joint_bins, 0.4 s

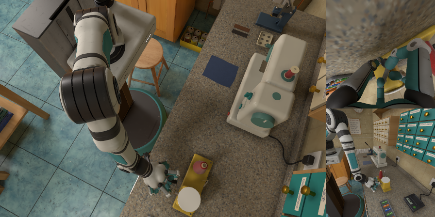R joints 52 55 118 -58 -38 9, 477 -315 35, 67 0 -74, 74 0 67, 21, tips 0 -2 148, 26 -9 108, 16 21 108, -16 22 108, -25 -8 108. Torso joints 881. Camera 452 -336 1013, -14 30 -94, 90 43 0

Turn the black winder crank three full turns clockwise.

122 98 151 126 133 138 34 128 128 128 128 128 128 128 128 128 128 128 128 128 128 128 128
